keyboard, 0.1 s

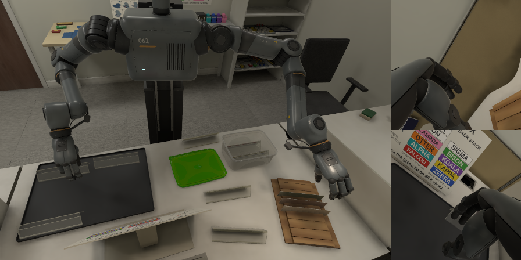R -397 673 478, 2 100 0, 30 -1 -95, 44, tips 17 17 124, 26 77 124, 6 77 124, -13 40 67. L 488 589 374, 38 89 -24, -11 30 95, 62, tips 17 12 122, 25 -67 125, 6 -66 124, -14 -67 121. Base. Camera 814, 5 68 73, 100 -7 0

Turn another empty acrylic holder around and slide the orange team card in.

L> d11 f1 s3 i1 q1
